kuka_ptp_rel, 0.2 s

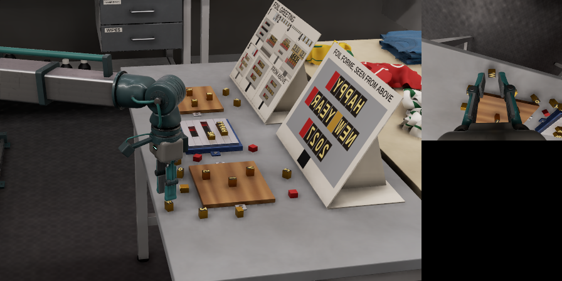R joints 31 92 132 148 0 -93 -48, 687 -376 53, 0 0 -100, -30 95 0, 27. Torso joints 561. Base. Camera 482 -1742 808, 20 89 -42, 98 -21 2

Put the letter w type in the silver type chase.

PTP_REL {A1 0.05, A2 -0.14, A3 0.2, A4 0.2, A5 0.00, A6 0.13, A7 -0.05}
